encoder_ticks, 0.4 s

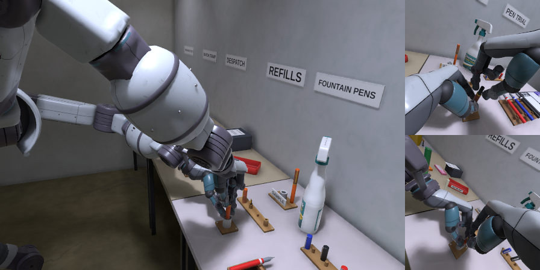R joints 30 133 -42 114 22 11 94, 550 -625 108, 7 1 -100, 99 11 7, 2, tips 20 42 153, 26 74 155, 9 55 83. L joints 104 -16 -91 77 40 -38 103, 557 -613 57, -31 -70 -64, -91 41 -1, 0, tips 23 -45 153, 25 -71 156, 9 -56 78. Torso joints 383. Camera 26 -1035 559, 66 66 -36, 72 -69 3
2392,3557,1574,3345,2296,2170,3120,2,20,42,153,26,74,155,9,55,83,3235,1865,1014,2919,2500,1620,3217,0,23,-45,153,25,-71,156,9,-56,78,383

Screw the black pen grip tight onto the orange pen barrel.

2392,3557,1574,3344,2296,2170,3120,0,9,50,153,36,67,155,9,55,86,3235,1863,1014,2918,2499,1620,3218,0,28,-65,146,28,-50,147,9,-56,78,383
